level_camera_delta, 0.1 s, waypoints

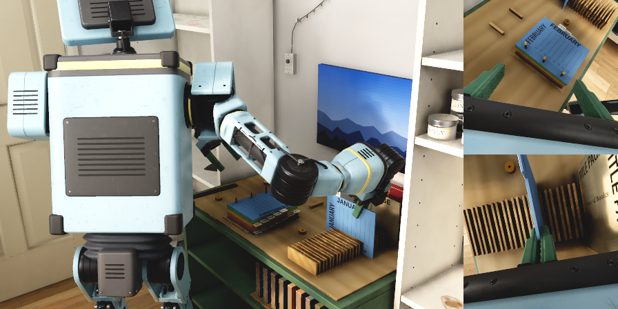R 342 685 1339, -24 91 35, 82 0 57, 3. L -35 640 1678, 63 70 -35, -48 -1 -88, 110. Base. Camera 817, -1 34 94, 100 4 0

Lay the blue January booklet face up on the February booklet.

R490420520499500500497 L501500501501500501500 B500500500
